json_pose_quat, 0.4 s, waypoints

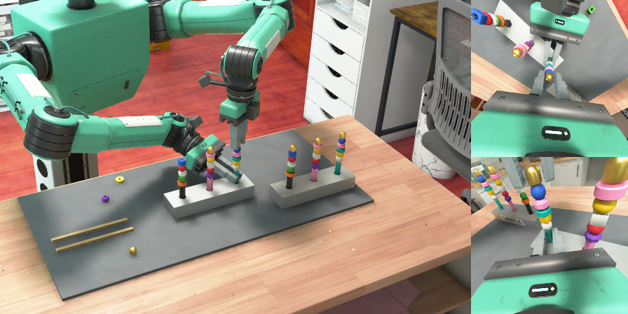R 635 34 63, 92 23 -31, 24 -97 -1, 13. L 638 35 166, -1 -1 -100, -26 97 0, 22. Camera 1613 -985 1035, -58 60 -54, 70 71 4
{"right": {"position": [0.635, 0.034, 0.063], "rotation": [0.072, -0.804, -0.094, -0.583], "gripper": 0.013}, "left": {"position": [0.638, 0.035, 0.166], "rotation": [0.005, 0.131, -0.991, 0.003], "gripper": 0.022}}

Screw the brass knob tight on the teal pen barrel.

{"right": {"position": [0.636, 0.033, 0.063], "rotation": [0.072, -0.803, -0.094, -0.584], "gripper": 0.000}, "left": {"position": [0.638, 0.035, 0.167], "rotation": [0.002, 0.531, -0.848, 0.007]}}
